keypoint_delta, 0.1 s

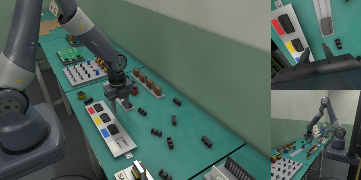R -89 563 670, 0 100 0, 87 0 50, 46. Base. Camera 618, -3 58 82, 100 5 0

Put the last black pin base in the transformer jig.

R515508545500500502500500501 B500500500
